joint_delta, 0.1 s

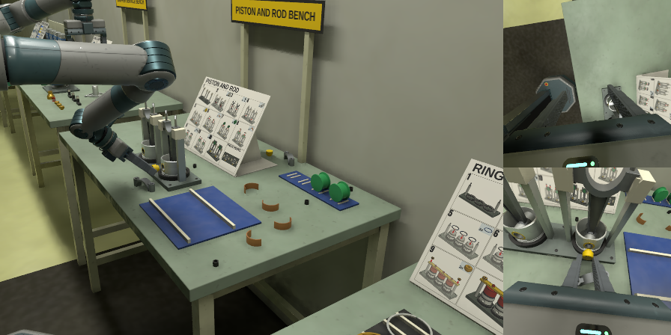R joints 87 5 -129 119 29 -86 -46, 562 6 52, 71 1 -71, 1 -100 0, 25. L joints 93 65 -73 117 100 -107 145, 501 379 329, 0 0 -100, 100 3 0, 100. Torso joints 802. Base. Camera 125 -1273 604, 50 77 -38, 84 -54 1

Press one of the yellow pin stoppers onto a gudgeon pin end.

R496503502494495505494475 L499501500500500501499500 B500500500
